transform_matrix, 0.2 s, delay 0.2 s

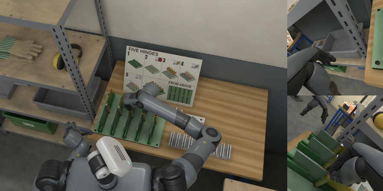R 534 12 127, 2 1 -100, 16 99 2, 0, tips 16 44 123, 24 53 125, 6 50 123, -13 40 62. L 383 294 57, 0 0 -100, -82 -57 0, 96, tips 17 13 122, 29 -106 123, 6 -107 125, -18 -107 121. Base. Camera -193 -179 1537, 50 8 -86, 11 -99 -3
right matrix: -0.988 0.156 0.016 0.534 0.156 0.988 0.014 0.012 -0.014 0.016 -1.000 0.127; gripper: 0.000; thumb: 0.016 0.044 0.123; index: 0.024 0.053 0.125; middle: 0.006 0.050 0.123; ring: -0.013 0.040 0.062
left matrix: 0.569 -0.822 0.000 0.383 -0.822 -0.569 0.003 0.294 -0.003 -0.002 -1.000 0.057; gripper: 0.096; thumb: 0.017 0.013 0.122; index: 0.029 -0.106 0.123; middle: 0.006 -0.107 0.125; ring: -0.018 -0.107 0.121
base: 0.000 0.000 0.000

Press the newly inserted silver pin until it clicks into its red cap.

right matrix: -0.988 0.157 0.001 0.534 0.157 0.988 0.008 0.011 0.000 0.008 -1.000 0.120; thumb: 0.017 0.050 0.121; index: 0.024 0.049 0.123; middle: 0.006 0.048 0.123; ring: -0.013 0.041 0.061
left matrix: 0.569 -0.822 -0.003 0.385 -0.822 -0.569 0.003 0.294 -0.004 0.001 -1.000 0.056
